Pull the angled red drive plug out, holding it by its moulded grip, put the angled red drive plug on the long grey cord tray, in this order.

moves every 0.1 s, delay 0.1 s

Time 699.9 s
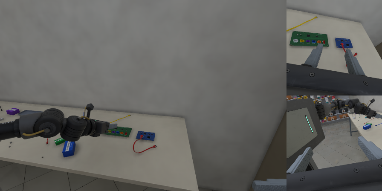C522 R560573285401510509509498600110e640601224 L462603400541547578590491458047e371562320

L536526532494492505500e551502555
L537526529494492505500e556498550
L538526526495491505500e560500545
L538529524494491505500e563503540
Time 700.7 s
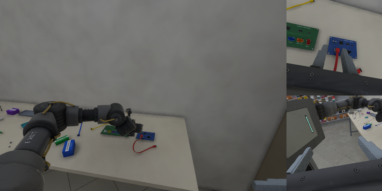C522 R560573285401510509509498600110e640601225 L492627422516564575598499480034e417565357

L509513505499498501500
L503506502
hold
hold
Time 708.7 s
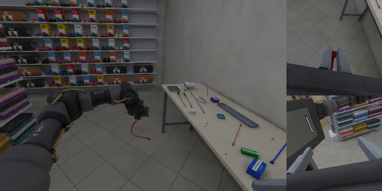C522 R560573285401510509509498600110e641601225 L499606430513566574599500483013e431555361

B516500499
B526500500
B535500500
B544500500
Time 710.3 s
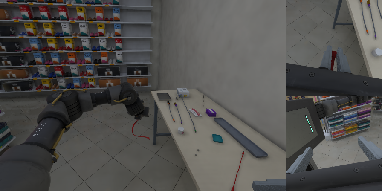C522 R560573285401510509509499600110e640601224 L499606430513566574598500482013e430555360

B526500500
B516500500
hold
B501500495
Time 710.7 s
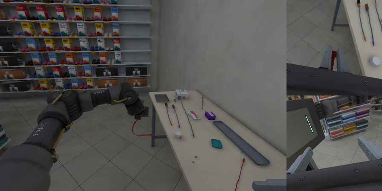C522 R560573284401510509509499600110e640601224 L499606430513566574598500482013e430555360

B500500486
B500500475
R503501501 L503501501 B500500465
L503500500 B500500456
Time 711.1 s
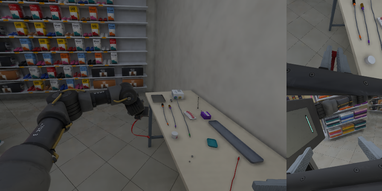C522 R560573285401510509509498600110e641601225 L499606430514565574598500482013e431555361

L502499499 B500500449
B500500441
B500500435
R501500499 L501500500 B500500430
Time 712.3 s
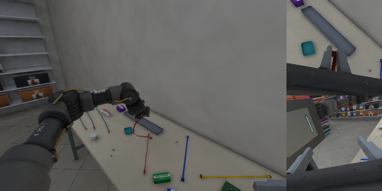C522 R560573284401510509509498600110e641601224 L500606430513565574598500482013e431555361

B500500440
B500500446
L498500500 B500500455
R499500500 B500500464
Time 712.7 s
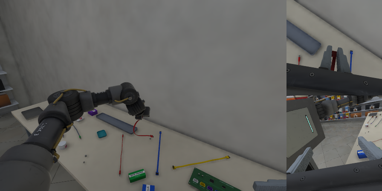C522 R560573284401510509509498600110e640601224 L500606430513565574598500482013e431555361

B500500473
L498500500 B500500483
R499500501 L497500500
hold
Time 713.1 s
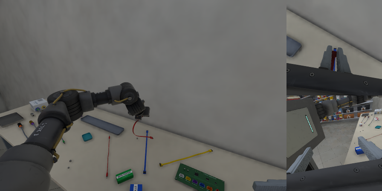C522 R560573285401510509509498600110e640601224 L499606430513565574598500482013e431555361

hold
hold
hold
hold
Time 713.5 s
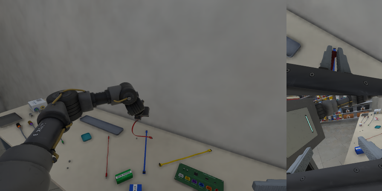C522 R560573285401510509509498600110e641601224 L499606430514565574598500482013e431555361

hold
L491499504500497500500
L480499509500493500500
L467498515501488500500
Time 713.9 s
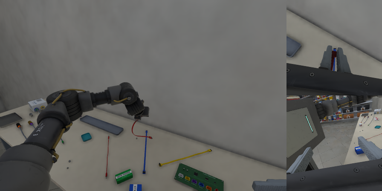C522 R560573285401510509509498600110e640601224 L498606431512565575599500484013e430555361

L457498520501484500500
L451498523501481501500
L449498523501480501500
L448497523501480501500
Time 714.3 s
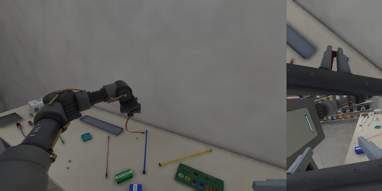C522 R560573285401510509509498600110e641601224 L481605439496565576600500506013e428555360

L447498523501480501500
L448503522501480500500
L450511521502480500500
L455521519502482501500
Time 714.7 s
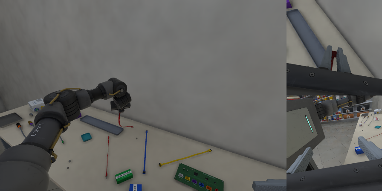C522 R560573285401510509509498600110e640601224 L459605448474564572594500534013e428556360

L462531516501484501500
L472539512501488501500
L481543508501491500500e516521502
L487545505501493500500
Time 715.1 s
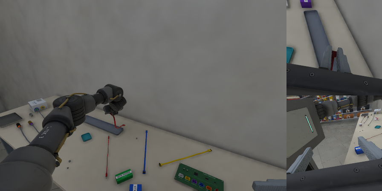C522 R560573285401510509509498600110e640601224 L442617455457563565584500555013e434562362

L492544504501495500500
L495537502500497500500
L497526501500498500500
L499514500
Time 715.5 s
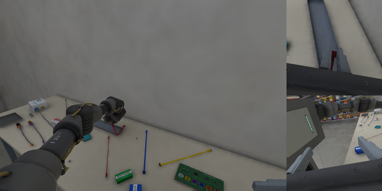C522 R560573285401510509509498600110e640601224 L437635457452562561579500562013e441572362

hold
L500500500
hold
hold
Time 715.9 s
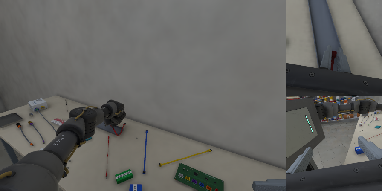C522 R560573285401510509509498600110e640601224 L437638457451562561578500563013e442574362

hold
hold
hold
L501500500
hold
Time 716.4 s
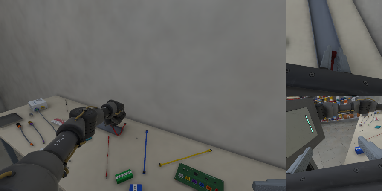C522 R560573285401510509509498600110e640601224 L437638457451562561578500562013e442574362

hold
hold
hold
L500506500
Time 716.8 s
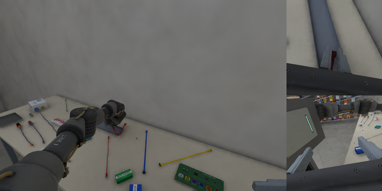C522 R560573285401510509509498600110e640601224 L437638457451562561578500562013e443574362

L500512499
L500515499
L500513500500500500515
L500508500
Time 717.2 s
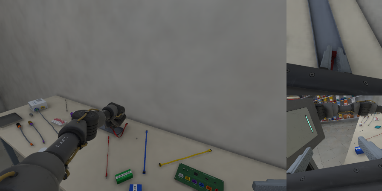C522 R560573285401510509509498600110e640601224 L437643457451562561578500563013e444577362

hold
hold
hold
L500492500
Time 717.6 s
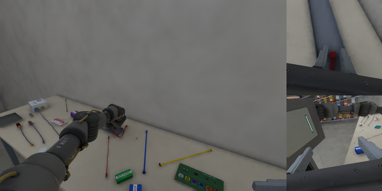C522 R560573285401510509509498600110e640601224 L437645457451562561578500562028e445578362

L500483499
L502472496
L506464493500500500540
L510459488500500500540
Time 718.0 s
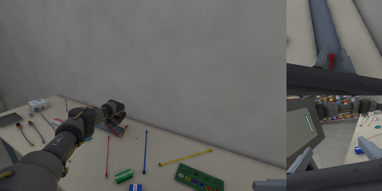C522 R560573285401510509509498600110e640601224 L438636456451562561578500562028e442574362

L515458483500500500540
L515460480500499500540
L515464481500499500540
L512472486499500500535
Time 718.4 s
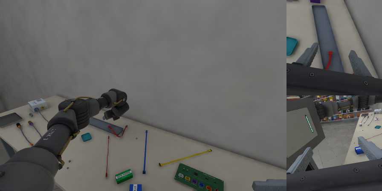C522 R560573285401510509509498600110e640601224 L443621450451562562578499562075e436565362

L508481490
L504491495
hold
L500500500
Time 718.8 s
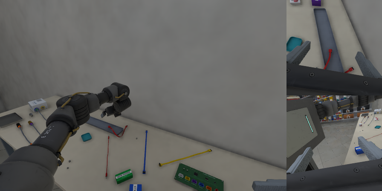C522 R560573285401510509509498600110e640601224 L447612445452562561578500562110e436560362

hold
hold
hold
hold
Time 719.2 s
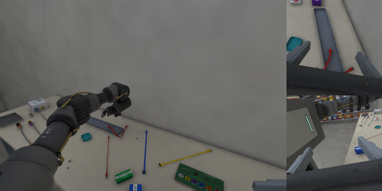C522 R560573285401510509509498600110e640601224 L447612445451562561578500562110e437560362

hold
hold
hold
hold
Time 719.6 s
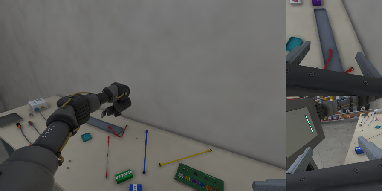C522 R560573285401510509509498600110e640601224 L447612445451563561578500562110e437560362

done
